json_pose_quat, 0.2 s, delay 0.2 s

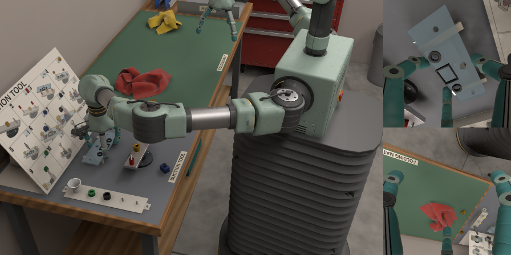R 410 -191 1058, 0 0 -100, 0 100 0, 142, tips 0 -82 147, 71 41 147, -71 41 147. L 591 341 824, 0 0 -100, 98 18 0, 72, tips 0 50 147, 33 -20 147, -37 -21 147. Base. Camera -160 1190 1784, 35 -70 -63, -90 -45 0
{"right": {"position": [0.410, -0.191, 1.058], "rotation": [0.001, 0.000, -1.000, 0.000], "gripper": 0.142, "thumb": [0.000, -0.082, 0.147], "index": [0.071, 0.041, 0.147], "middle": [-0.071, 0.041, 0.147]}, "left": {"position": [0.591, 0.341, 0.824], "rotation": [0.000, 0.639, 0.769, -0.001], "gripper": 0.072, "thumb": [0.000, 0.050, 0.147], "index": [0.033, -0.020, 0.147], "middle": [-0.037, -0.021, 0.147]}, "base": [0.000, 0.000, 0.000]}

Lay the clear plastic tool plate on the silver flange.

{"left": {"position": [0.591, 0.341, 0.830], "gripper": 0.050, "thumb": [0.000, 0.036, 0.145], "index": [0.021, -0.011, 0.143], "middle": [-0.027, -0.014, 0.144]}}
